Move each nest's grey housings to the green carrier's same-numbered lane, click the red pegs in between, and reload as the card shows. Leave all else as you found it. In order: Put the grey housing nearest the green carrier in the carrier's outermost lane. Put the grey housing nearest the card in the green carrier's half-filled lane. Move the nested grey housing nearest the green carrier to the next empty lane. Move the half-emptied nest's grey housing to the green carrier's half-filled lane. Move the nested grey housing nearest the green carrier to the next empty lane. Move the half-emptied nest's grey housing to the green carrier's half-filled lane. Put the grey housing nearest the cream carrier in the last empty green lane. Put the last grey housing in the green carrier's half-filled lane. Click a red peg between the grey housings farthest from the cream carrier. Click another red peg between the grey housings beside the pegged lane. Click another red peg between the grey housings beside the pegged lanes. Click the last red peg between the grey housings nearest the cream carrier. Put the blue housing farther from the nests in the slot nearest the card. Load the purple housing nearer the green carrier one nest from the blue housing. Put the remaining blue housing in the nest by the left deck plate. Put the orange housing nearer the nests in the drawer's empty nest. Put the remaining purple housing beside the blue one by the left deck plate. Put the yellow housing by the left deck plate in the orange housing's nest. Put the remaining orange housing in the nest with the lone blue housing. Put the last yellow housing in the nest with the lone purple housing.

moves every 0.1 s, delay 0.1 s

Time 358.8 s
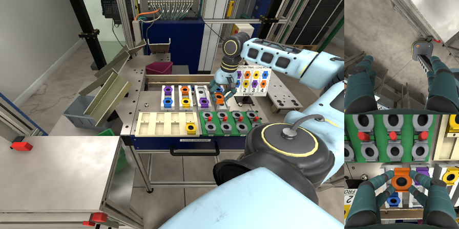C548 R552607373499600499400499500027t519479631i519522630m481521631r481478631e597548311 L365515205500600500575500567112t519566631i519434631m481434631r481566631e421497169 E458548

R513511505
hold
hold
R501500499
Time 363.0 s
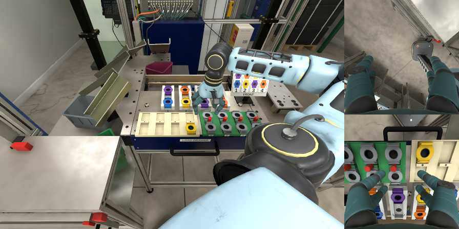C548 R531607352501600501400501500063t519460631i519540631m481540631r481461631e596548312 L365515205500600500575500567112t519566631i519434631m481434631r481566631e421497169 E458548

R468521470
R476523477499501501500
R483519483
R491512490
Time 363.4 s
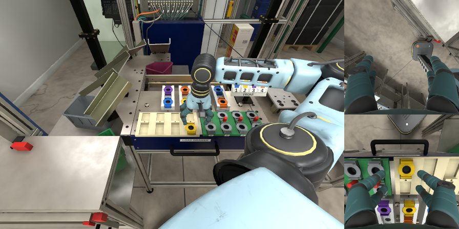C548 R521612343501600500400501500063t519460631i519540631m481540631r481461631e592550317 L365515205500600500575500567112t519566631i519434631m481434631r481566631e422497169 E458548

hold
hold
hold
R500500499
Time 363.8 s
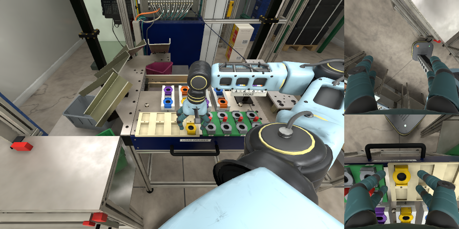C548 R518615340500600500400500501063t519460631i519540631m481540631r481461631e591551319 L365515205500600500575500567112t519566631i519434631m481434631r481566631e422497169 E458548

hold
R500501499t499506500i500494500m500494500r500506500
R501510499t499512500i500488500m500488500r500512500
R501518499500499500500t500512500i500488500m500488500r500512500
R501518499t500512500i500488500m500488500r500512500
Rt500512500i500488500m500488500r500512500
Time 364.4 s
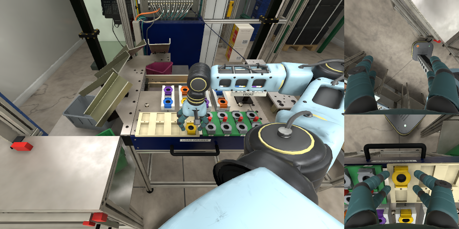C548 R518617341500600500400500501044t518470631i519531631m481531631r481470631e591551319 L365515205500600500575500567112t519566631i519434631m481434631r481566631e422497169 E458548

Rt500501500i500497500m500497500r500503500
Rt500503499i500493498m500493498r500507498
Rt500507497i500489496m500488496r500511496
Rt500505498i500491497m500491497r500509497
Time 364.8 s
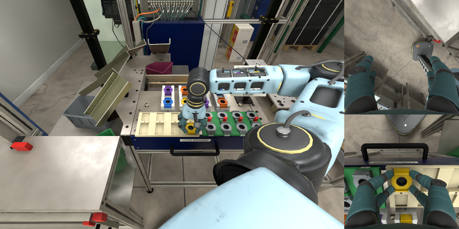C548 R518620340500600500400500500029t519477630i519523631m481523631r481477630e590552319 L365515205500600500575500567112t519566631i519434631m481434631r481566631e421497169 E458548

Rt500504499r500508498
Ri500493498
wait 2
R500493499
R500486499
R501475499
